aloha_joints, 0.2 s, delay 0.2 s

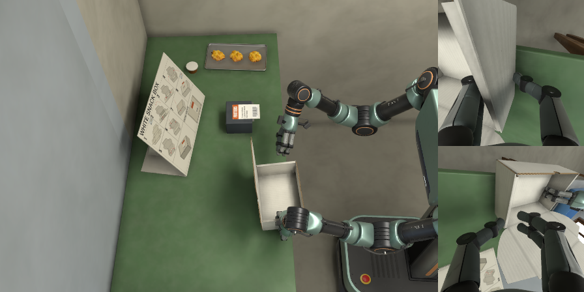R joints 28 9 101 45 -106 -83, 569 -148 914, 25 57 -78, -29 82 50, 20, tips 0 -19 145, 12 18 146, -12 18 146. L joints 24 -9 92 9 -105 -79, 563 115 805, 16 -30 -94, -7 95 -31, 5, tips 0 11 143, 12 -11 145, -12 -11 145. Torso joints 641. Base. Camera 653 797 2368, 9 -55 -83, -100 -7 -6
[0.424, -0.155, 1.599, 0.158, -1.841, -1.371, 0.04, 0.000, 0.011, 0.143, 0.012, -0.011, 0.145, -0.012, -0.011, 0.145, 0.484, 0.150, 1.762, 0.789, -1.849, -1.457, 0.16, 0.000, -0.019, 0.145, 0.012, 0.018, 0.146, -0.012, 0.018, 0.146, 0.641, 0.000, 0.000, 0.000]

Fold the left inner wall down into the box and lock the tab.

[0.417, -0.157, 1.609, 0.157, -1.845, -1.370, 0.00, 0.000, -0.003, 0.137, 0.012, -0.002, 0.141, -0.012, 0.001, 0.140, 0.480, 0.148, 1.762, 0.786, -1.847, -1.459, 0.16, 0.000, -0.019, 0.145, 0.012, 0.018, 0.146, -0.012, 0.018, 0.146, 0.641, 0.000, 0.000, 0.000]
